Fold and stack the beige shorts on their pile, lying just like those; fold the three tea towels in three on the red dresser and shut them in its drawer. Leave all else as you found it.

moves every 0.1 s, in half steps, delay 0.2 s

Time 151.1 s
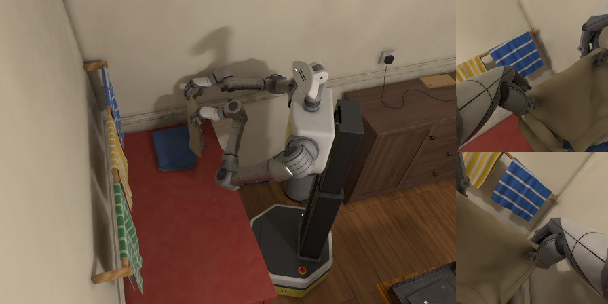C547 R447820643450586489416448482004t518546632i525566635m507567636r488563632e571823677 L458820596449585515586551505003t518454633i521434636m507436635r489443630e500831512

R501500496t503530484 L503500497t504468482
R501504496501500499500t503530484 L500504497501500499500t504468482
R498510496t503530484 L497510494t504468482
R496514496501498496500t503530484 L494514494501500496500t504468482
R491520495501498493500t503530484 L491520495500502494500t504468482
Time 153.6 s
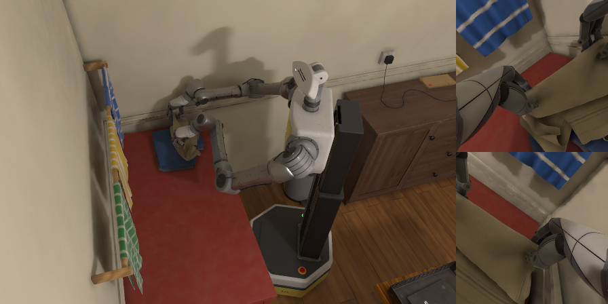C547 R423853636486599497403486479004t518545632i526565635m506566635r488563632e538821664 L434853589485598511599514509003t518454633i521434636m507436635r489443630e499832507

R471522489504500487500t504531483 L470524488501496487500t504467482
R470524488504500487500t504532483 L471524489501494487500t504467482
R469524489505500486500t504532483 L471524489500494486500t504467482
R470524491505500486500t504532483 L470522491500496486500t504467482
R470522488504500487500t504532483 L470524488500496486500t504467482
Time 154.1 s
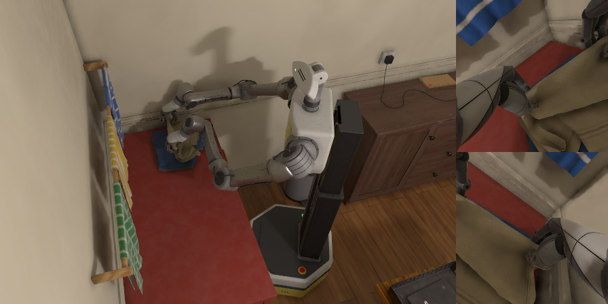C547 R414860634499600499402499479004t518545632i526565635m506566635r488563632e526817656 L426860587498599510599501513003t518454633i518435636m506437635r489443630e497829510

R473520488503500489500t504532483 L471522486501494487500t504467482
R476518491503500489500t504532483 L476520488500494489500t504467482e481468515
R480516492504500490500t504532483 L480514492500496492500t504467482e478464509
R484512493504500493500t504532483 L483510492501496493500t504467482e483470509
R489506495t504532483 L489508492500498494500t504467482e489478512
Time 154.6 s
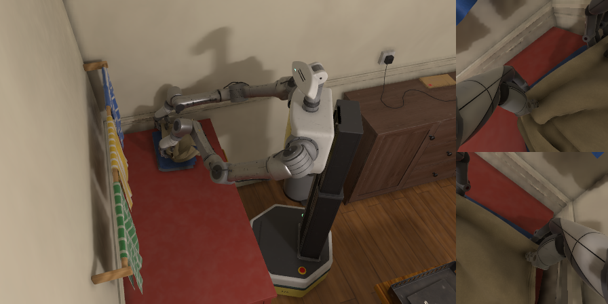C547 R407867632512599502403512479004t518545632i526565635m506566635r488563632e513812645 L419867585511599510598487518003t518455633i518435636m506437635r489444630e494823514

R496502496501500499500t504532483 L493504493500498497500t504467482
R500500497501500499500t504532483 Lt504467482
Rt504532483 L501500496500500500500t504467482
Rt504532483 Lt504467482
Rt504532483 Lt504467482
